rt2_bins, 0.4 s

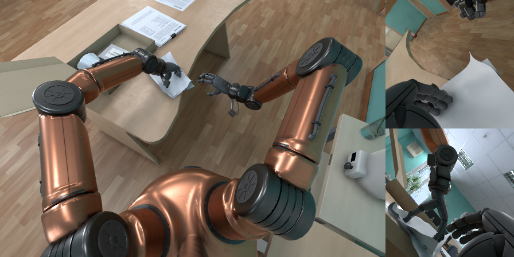R 512 -196 784, 52 57 -64, 43 47 77, 66, tips 12 0 105, 18 79 105, 3 79 105, -10 80 102. L 605 -77 762, 2 -1 -100, -59 81 -2, 67, tips 11 0 104, 17 -79 105, 4 -79 105, -11 -79 102. Camera 40 -16 1401, 43 -12 -90, -26 -97 0

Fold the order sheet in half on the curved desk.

0 135 124 131 126 130 131 46 128 128 128 128 128 128 128 128 128 128 128 128 124 126 128 128 128 166 48 129 127 128 128 128 128 128 128 128 128 128 128
